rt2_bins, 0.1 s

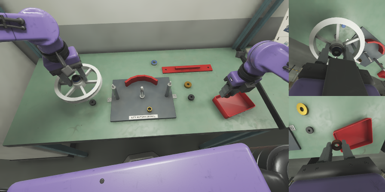R 344 -401 104, 0 1 -100, 0 -100 -1, 33. L 454 193 181, 0 0 -100, 29 -96 0, 47. Base. Head -9 61. Camera 115 -10 597, 48 -8 -87, -16 -99 0

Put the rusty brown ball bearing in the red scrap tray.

0 125 116 121 128 128 125 255 128 128 128 128 128 128 155 128 128 128 128 128
